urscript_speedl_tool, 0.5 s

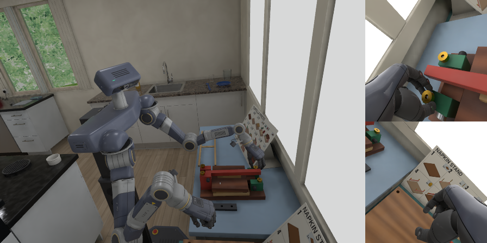R -7 644 493, 0 100 0, 100 0 4, 18, tips 15 24 125, 16 69 125, 7 44 74, -10 40 66, -22 39 59. L 313 789 933, 0 100 1, -68 -1 74, 20, tips 16 -31 124, 24 -65 125, 6 -66 125, -9 -40 62, -21 -40 55. Base. Camera 887, -6 43 90, 99 13 0

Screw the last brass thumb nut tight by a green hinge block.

speedl(in_tool([0.000, 0.000, 0.000, 0.00, 0.00, 0.00]), a=5) # right
rq_move(208) # right
set_thumb([0.000, 0.000, 0.000]) # right
set_index([0.000, 0.000, 0.000]) # right
set_middle([0.000, 0.000, 0.000]) # right
set_ring([0.000, 0.000, 0.000]) # right
set_little([0.000, 0.000, 0.000]) # right
speedl(in_tool([0.003, -0.003, 0.002, -0.01, 0.00, -1.81]), a=5) # left
rq_move(199) # left
set_thumb([0.000, 0.000, 0.000]) # left
set_index([0.000, 0.000, 0.000]) # left
set_middle([0.000, 0.000, 0.000]) # left
set_ring([0.000, 0.000, 0.000]) # left
set_little([0.000, 0.000, 0.000]) # left
set_base([0.000, 0.000, 0.000])
